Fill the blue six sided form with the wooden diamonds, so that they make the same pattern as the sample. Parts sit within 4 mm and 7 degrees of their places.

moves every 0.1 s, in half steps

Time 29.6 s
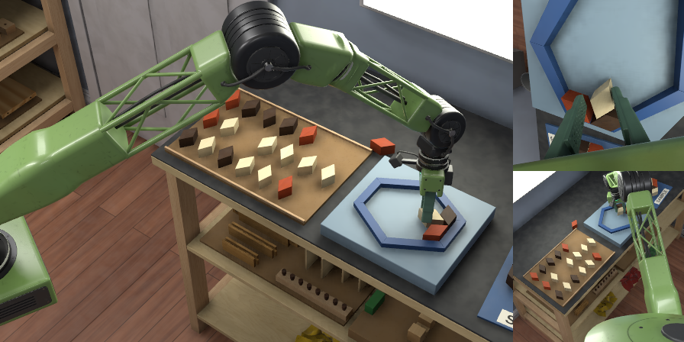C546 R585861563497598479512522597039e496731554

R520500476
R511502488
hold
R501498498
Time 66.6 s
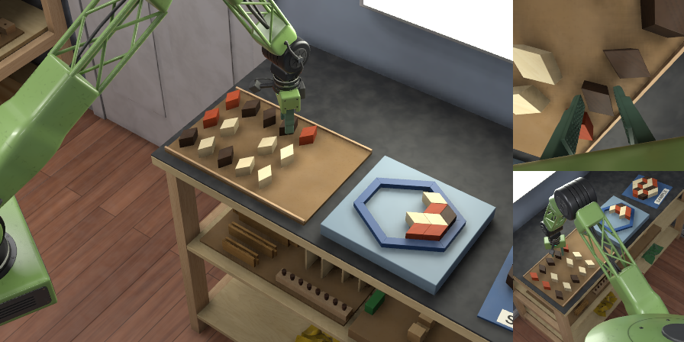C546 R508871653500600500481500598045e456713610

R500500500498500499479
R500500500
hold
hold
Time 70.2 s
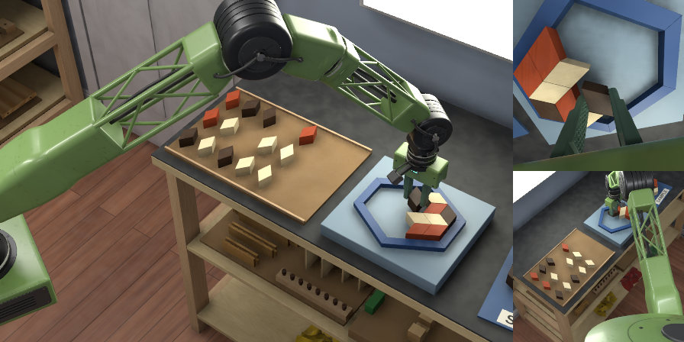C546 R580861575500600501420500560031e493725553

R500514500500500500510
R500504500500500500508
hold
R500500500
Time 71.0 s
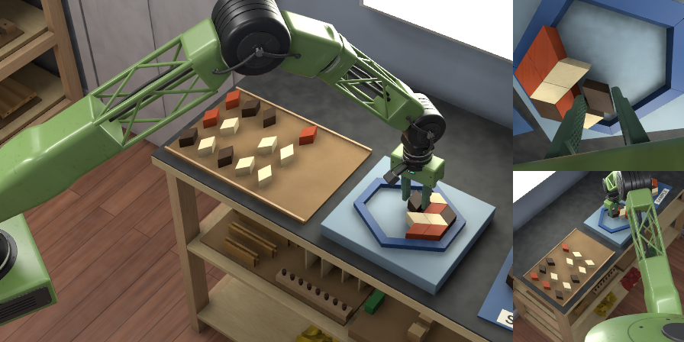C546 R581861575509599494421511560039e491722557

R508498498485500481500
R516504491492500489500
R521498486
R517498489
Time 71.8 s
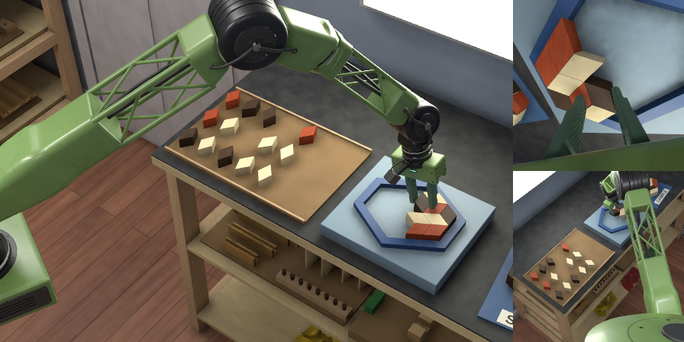C546 R585861573518597487422522559039e490722558

hold
R496484503
R490468506
R472470519502504501500
R452486533504506505506
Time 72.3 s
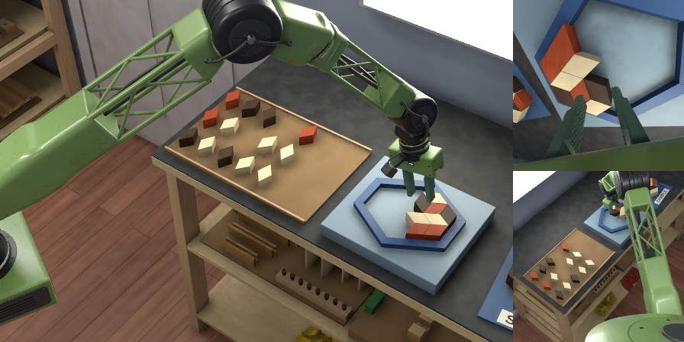C546 R582856575518598487423522560039e488718559

R431498547507508508500
R418500556509510509500
R410498561510512510500
R409500560509512512500
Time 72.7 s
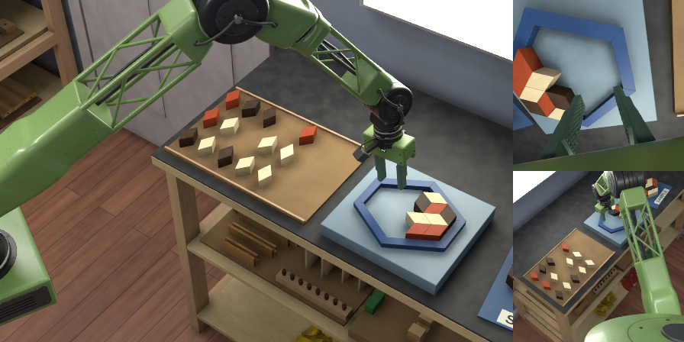C546 R565856587511599492426513566045e481711565

R410500561509512512500
R409500562509512512500
R409500562508512511500
R410500561506512510500
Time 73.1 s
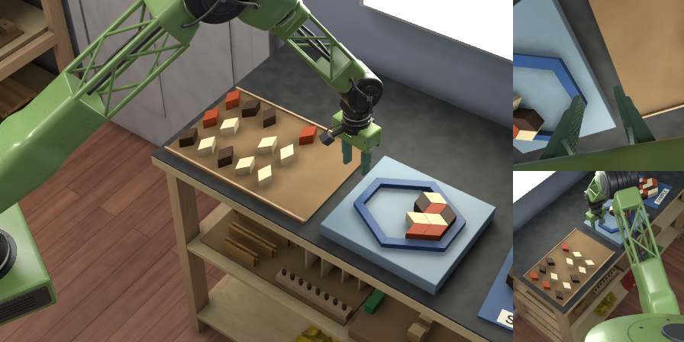C546 R548856598504600497432504573045e474705572

R410500561505512507500
R411502559503512504500
R414508558500512500500
R415514556500512500500
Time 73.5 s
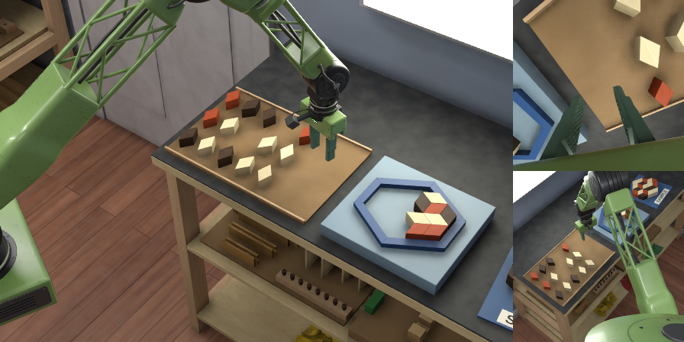C546 R526856614501600500439501580045e465700581

R420526552502512501500
R429536548502512501500
R442536539499508502500
R457526529499506502500
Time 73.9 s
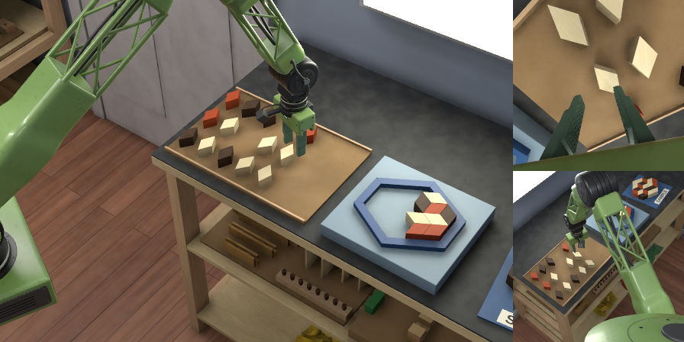C546 R511863624500600500446501584045e460701591

R478512515
hold
hold
hold
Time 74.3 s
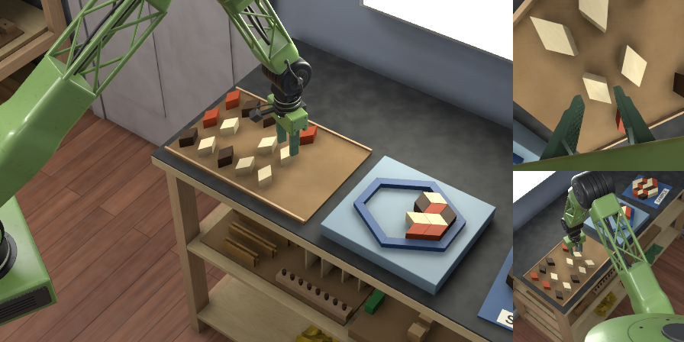C546 R508865626500600500447500585045e459702594

R498516499
R498532499
R500530500
R500518500
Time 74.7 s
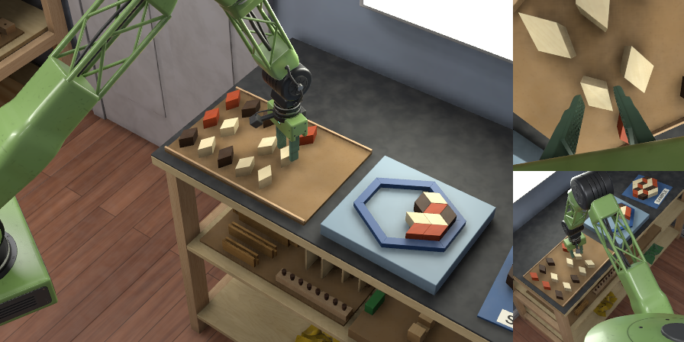C546 R508870626500600500447500585045e461705595

hold
hold
R500500500500500500479
hold
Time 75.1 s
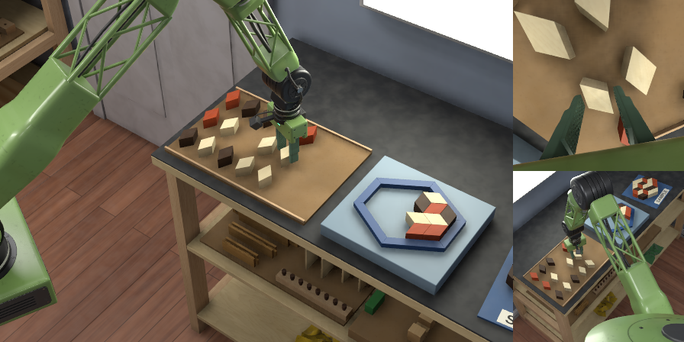C546 R508871626500600500447500585045e462706595

hold
hold
hold
hold
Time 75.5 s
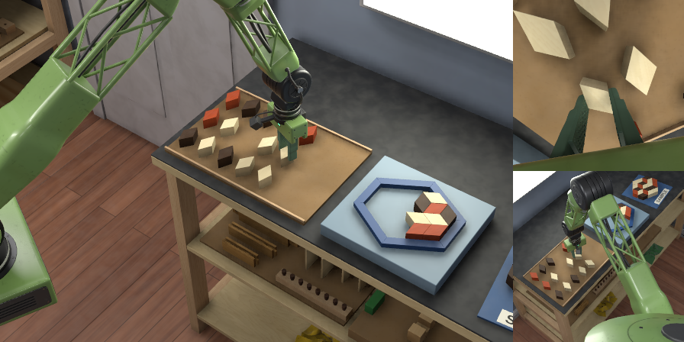C546 R508871626500600500447500585031e462706595

R501494498
R500470500500500500490
R503444499
R521438491500490500500
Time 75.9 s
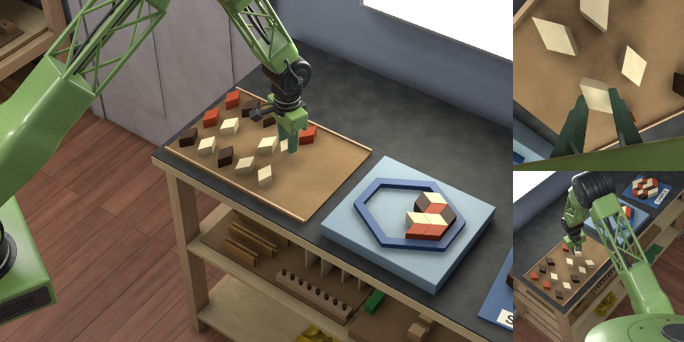C546 R508862626500600500446500584031e459702593

R543444480500478500500
R554452475500470500500
R558458472500466500500
R565474469500466500500
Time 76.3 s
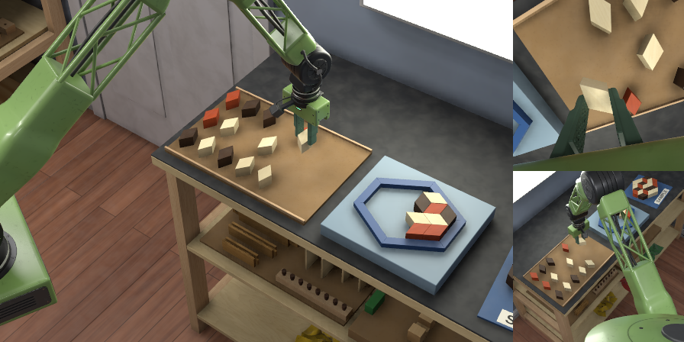C546 R520853620500600500428500570031e460697585

R570490467500464500500
R570498467500464500500
R570500467501464498500
R571500466501464498500
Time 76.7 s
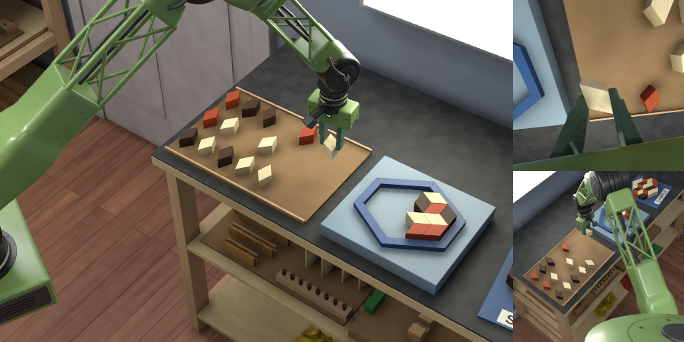C546 R536852612500600500412500547031e467701579

R573502467500464500500
R572500468498466499500
R570500467498466499500
R571500466500464500500
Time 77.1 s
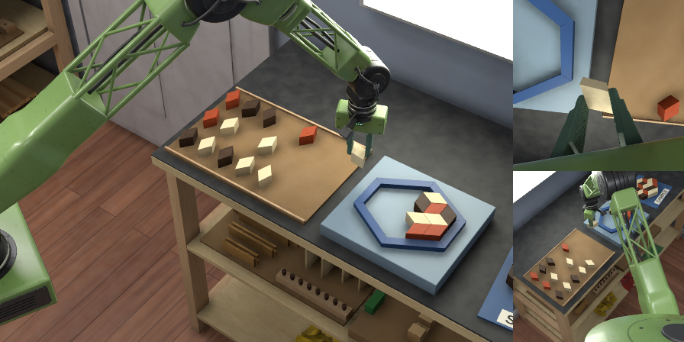C546 R551852605499600500402499522031e475707573

R571500466501464498500
R571500466501464498500
R570500467500464500500
R571502466500466500500
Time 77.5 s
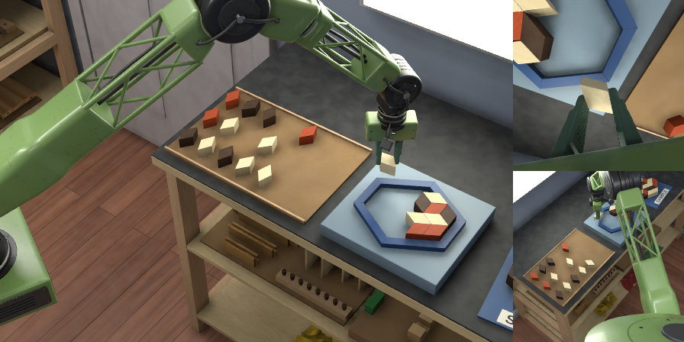C546 R567852597499600500400499494031e482714567

R570502467501466498500
R573500467501464498500
R570502467498464499500
R561506472498472499500
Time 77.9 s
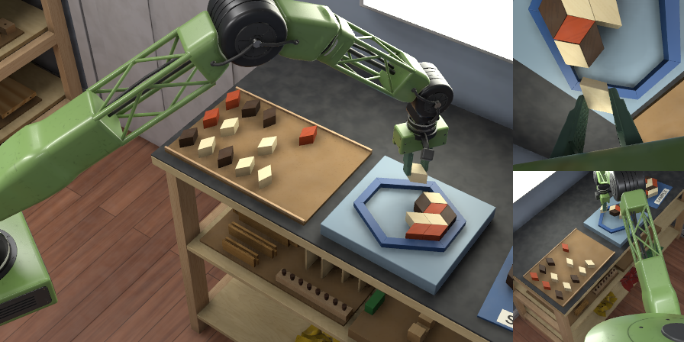C546 R583852589499600500405499468031e490724562

R546508477501480498500
R527506487501488498500
hold
hold
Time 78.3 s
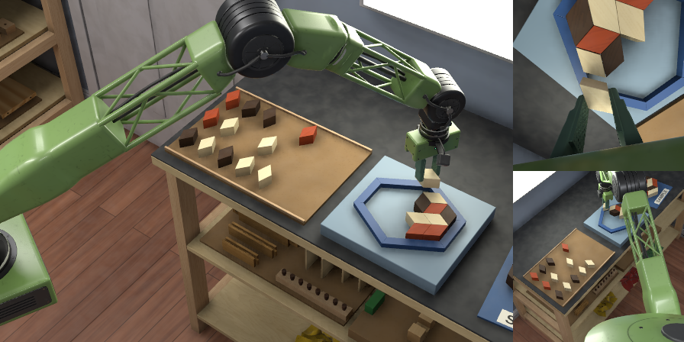C546 R587853587500600500408500461031e493729560

hold
R500514500
R501528498
R500528496
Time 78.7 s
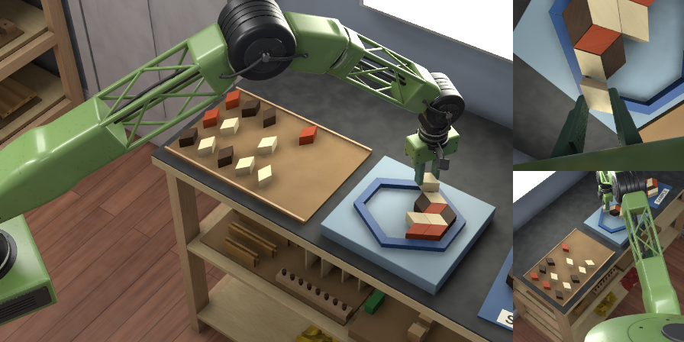C546 R588857587500600500408500461031e494730560

R499518493502500501500
R498514495
R501520498
R502518501
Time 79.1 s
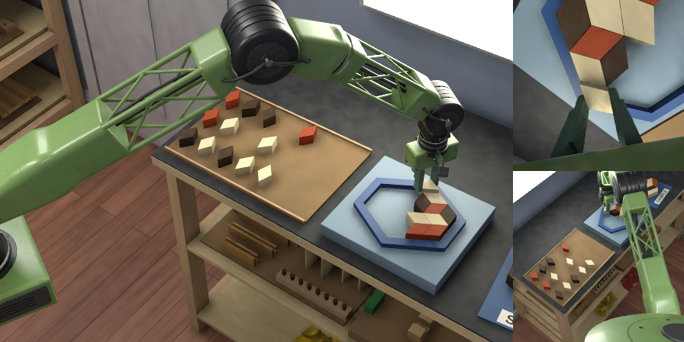C546 R587861586500600501408500461031e495732560

R502516501
R502512501
R500508500500500500510
R500504500500500500506
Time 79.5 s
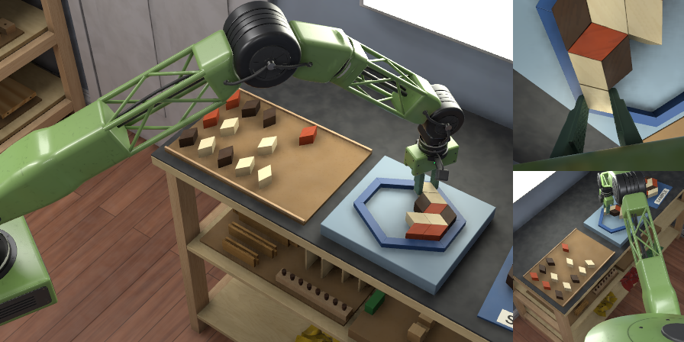C546 R588863586500600501408500461034e496734560

hold
hold
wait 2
R500482500
R496466503500502500500
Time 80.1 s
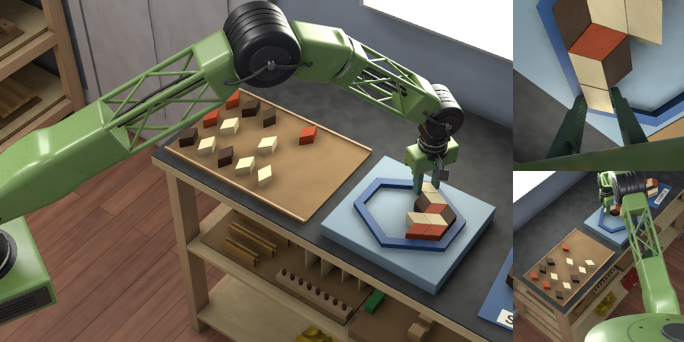C546 R588862586500600501408500461037e496734560

R478462515500510500500
R456472535498518499508
R435484553498528499500
R422494565500534500500
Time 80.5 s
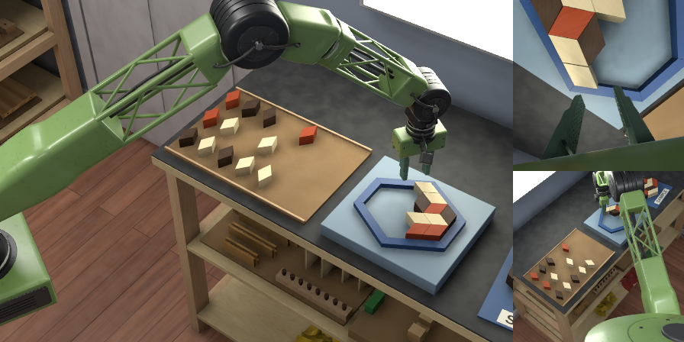C546 R579856593500600500404500474045e490725564

R418500567500538500500
R415500570501538498500
R413498569501538498500
R414500567500538500500
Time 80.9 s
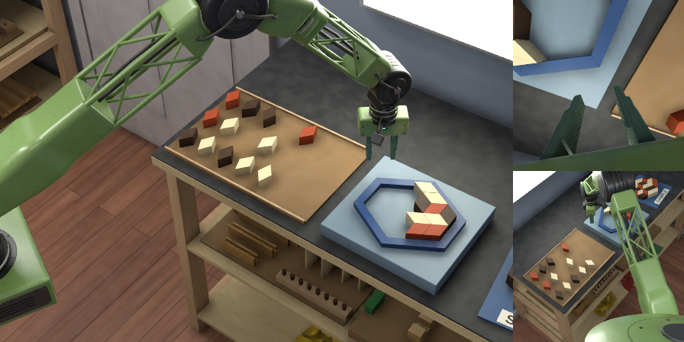C546 R560856609502600500400502503045e480715575

R416500568500538500500
R416500568500538500500
R416500568500538500500
R416500568501536498500
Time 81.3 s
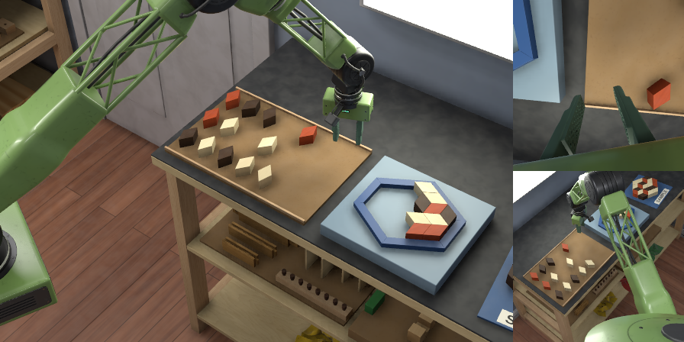C546 R542856624503600500405503532045e470709586

R415500570503536499500
R415500570503538499500
R416500568501538498500
R416498568500538500500
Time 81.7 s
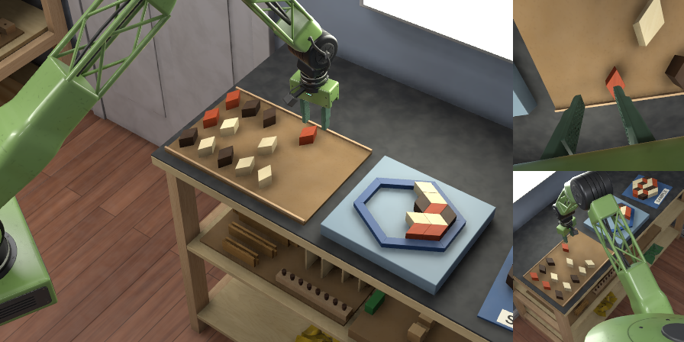C546 R523856639504600500418504557045e459704597

R416500568502538501500
R416504566503538499500
R420514564501536498500
R426524560501534498500
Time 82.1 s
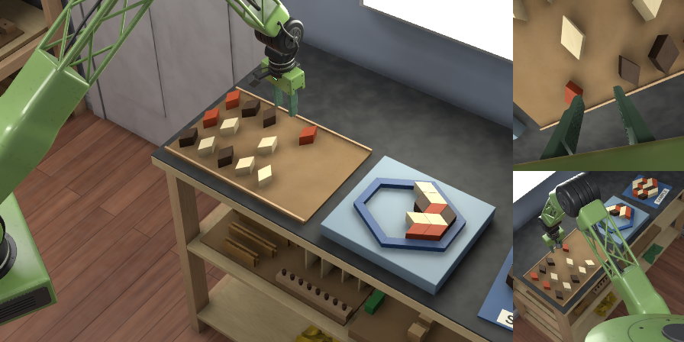C546 R505857654505600499438504578045e449703608

R439530549502528501500
R456524535502520501500
R476516519
hold
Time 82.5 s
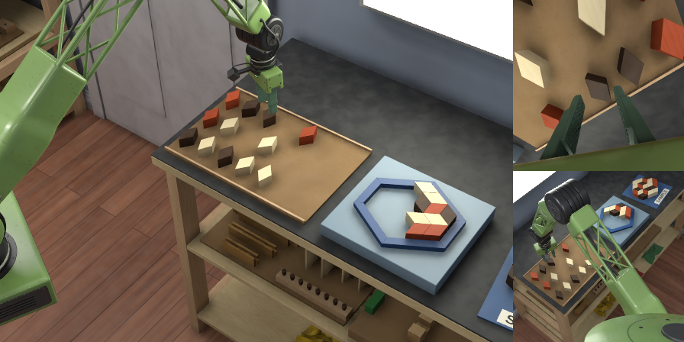C546 R495862663505600499451504587045e444705616

hold
hold
R503514499502500505500
R504526497501500510500
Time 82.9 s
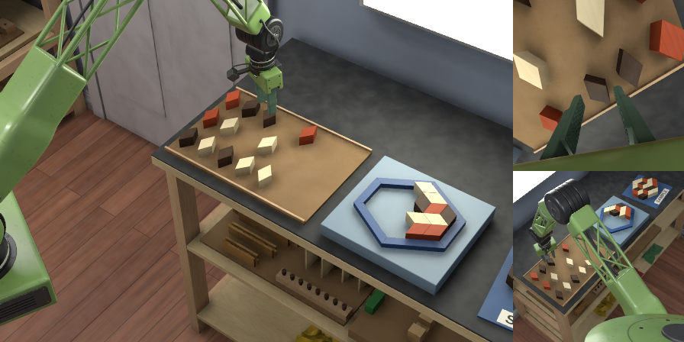C546 R495863663504600500451502587045e445706616

R504532497501500507500
R500528500501500503500
R499522502
R500518500
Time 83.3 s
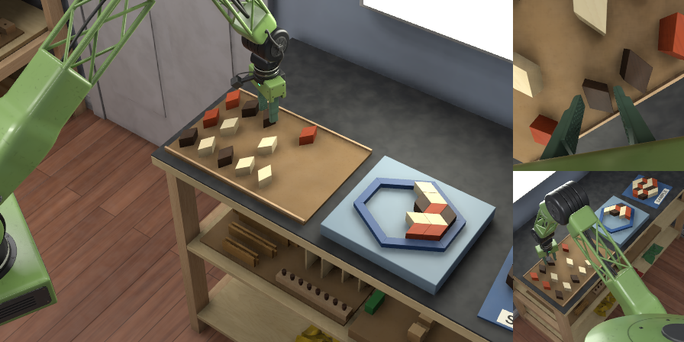C546 R496870662500600500451500587045e448711617

hold
hold
R500500500500500500479
hold
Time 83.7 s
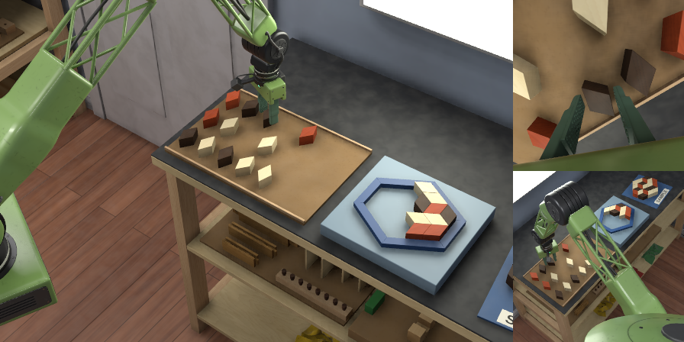C546 R495871662500600500451500587045e449711617

hold
hold
hold
hold
R500496500
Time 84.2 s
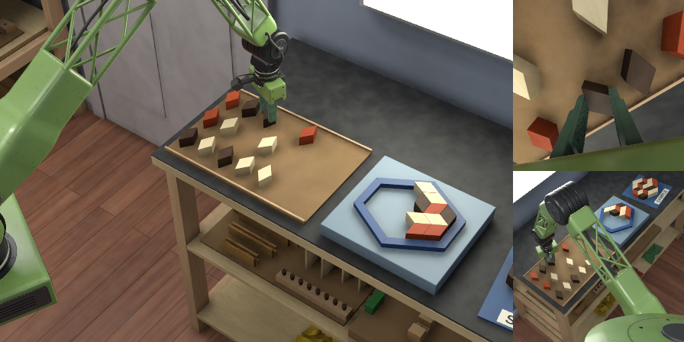C546 R495871662500600500451500587031e449711617

R500472500500500500490
R502444496
R514432478500498500500
R532438458500494500500
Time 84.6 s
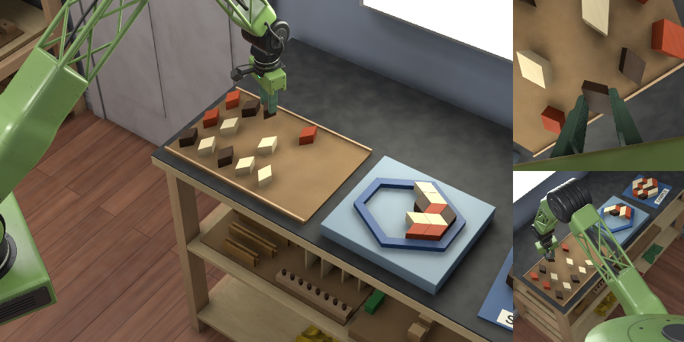C546 R497861660501600500450500587031e446705613

R547448439499492502500
R555460427499492502500
R559478420500490500500
R560494419500490500500
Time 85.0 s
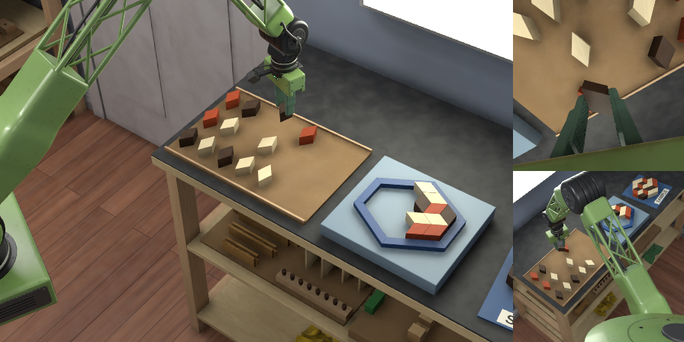C546 R508852645500600500444500583031e451699600

R561500417500490500500
R563500418498490499500
R564498416498492499500
R563500418500492500500
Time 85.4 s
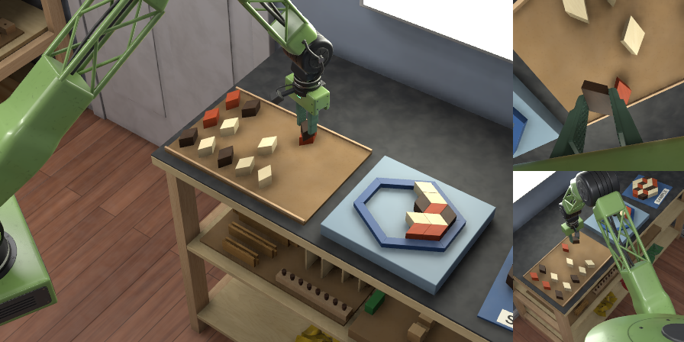C546 R521852627500600500438500579031e460699588

R562502415500490500500
R560500414500490500500
R561500417498490499500
R563500418498490499500
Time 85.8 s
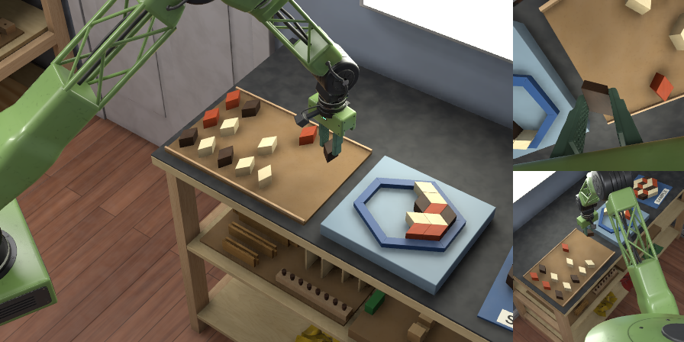C546 R535852608500600500433500574031e468700576

R563500418500492500500
R562500415501492498500
R561500417501490498500
R561500417498490499500
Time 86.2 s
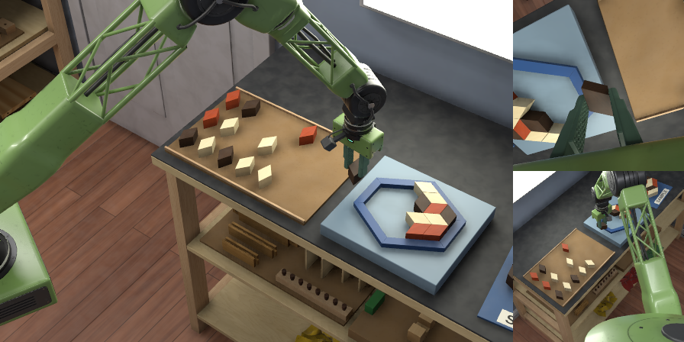C546 R548852589500600501427500569031e475703563

R562500415498490499500
R561500417500490500500
R559500420500492500500
R556502426500492500500
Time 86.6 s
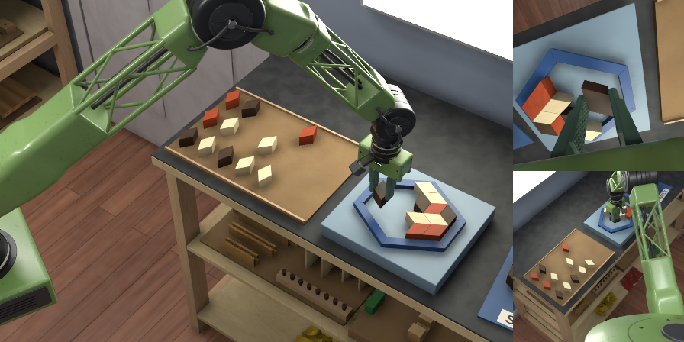C546 R561852571500600500423500563031e482707551

R545504438498494499500
R534508455499496497500
R517508477
R506502494500498500500
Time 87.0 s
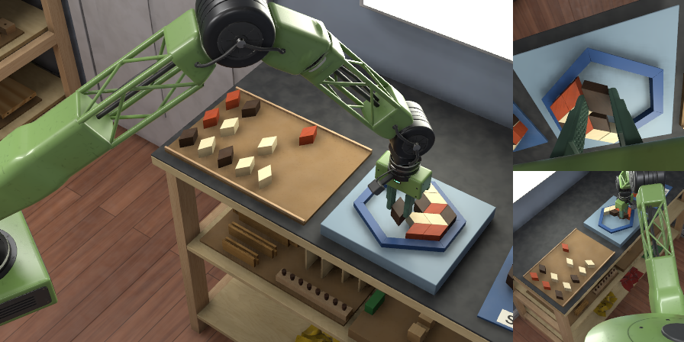C546 R569853560500600500420500561031e486711544

hold
R500500500
hold
hold
R500520500
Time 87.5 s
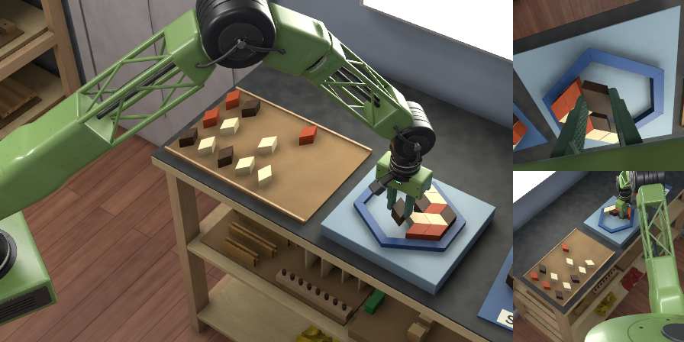C546 R569854560500600500420500560031e486711544

R500538500503500499500
R500544500
R501534498
R500524500
